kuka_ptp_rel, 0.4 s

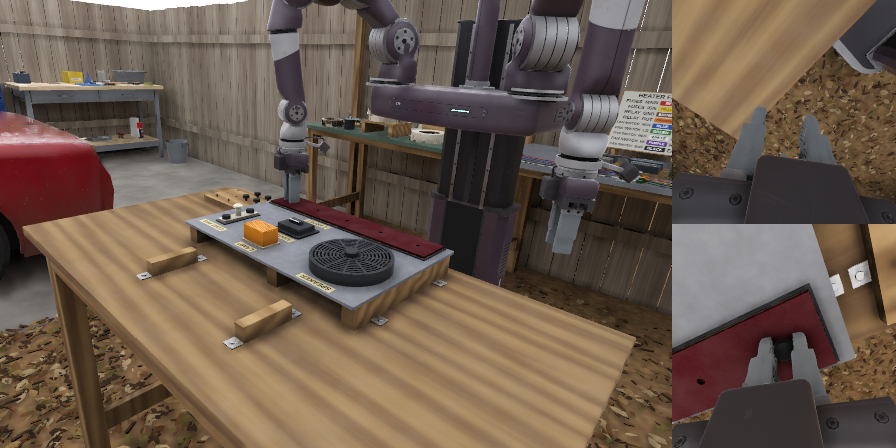R joints 26 43 42 103 0 -8 -11, 303 -305 71, 0 0 -100, -26 -97 0, 18. L joints 40 18 58 105 -1 -1 -97, 247 344 132, 0 0 -100, -85 -53 0, 35. Torso joints 899. Base. Camera 1048 528 413, -70 -63 -35, -68 73 5

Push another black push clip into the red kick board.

R: PTP_REL {A1 -0.01, A2 0.14, A3 -0.03, A4 -0.12, A5 0.41, A6 0.07, A7 -0.34}
R: GRIP(32.4)
L: PTP_REL {A1 -0.07, A2 0.07, A3 0.05, A4 -0.06, A5 0.06, A6 -0.05, A7 0.00}
